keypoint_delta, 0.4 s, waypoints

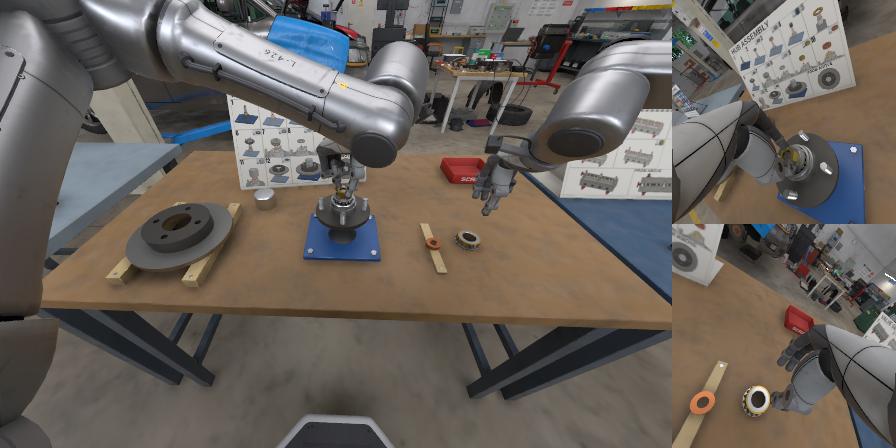R 325 295 400, 0 100 0, 29 0 96, 42, tips 14 22 134, 26 80 135, 7 80 135, -11 43 71. L 14 267 410, -1 100 0, 62 0 -79, 9, tips 15 -32 134, 17 -66 135, 7 -49 68, -11 -47 60. Base. Camera 414, 0 67 74, 100 0 0

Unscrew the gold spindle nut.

R500500500499500496501500504t500500500i500500500m500500500r500500500 L500500500504500496497500505t500505500i500495500m500500500r500500500 B500500500
